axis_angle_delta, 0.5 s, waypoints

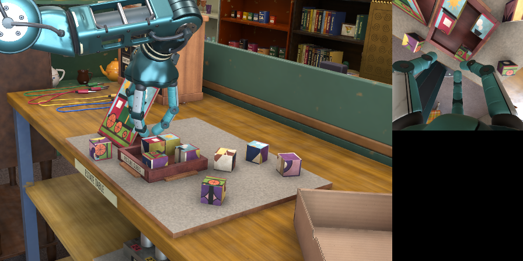R 356 135 114, -3 8 -100, 42 -91 -9, 38, tips 0 -54 153, 12 7 152, -12 7 152. Base. Camera 241 -718 406, 23 92 -33, 97 -22 4

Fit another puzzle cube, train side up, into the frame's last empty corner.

position: -7.9 6.9 -1.5; rotation: 0.87 0.07 0.48 32.9; gripper: 3.9; index: 0.0 0.0 0.0; middle: 0.0 0.0 0.0
base: 0.0 0.0 0.0
